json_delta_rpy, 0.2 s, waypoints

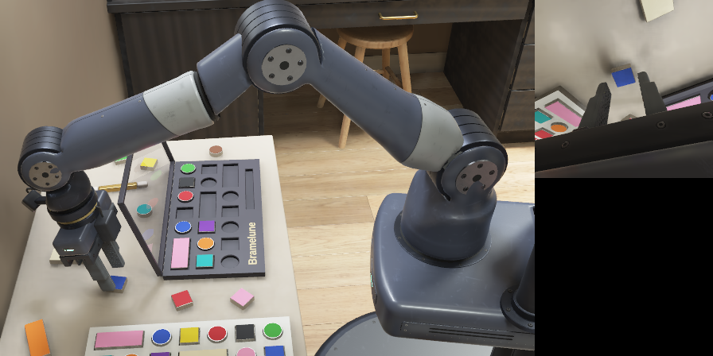R 582 191 35, -23 0 -97, 0 -100 0, 37. Base. Camera 252 829 781, 10 -76 -64, -99 -13 -1

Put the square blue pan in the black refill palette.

{"arm": {"position": {"x": -2.6, "y": -0.7, "z": -12.9}, "rotation": {"roll": 0.0, "pitch": 0.0, "yaw": -0.3}}}
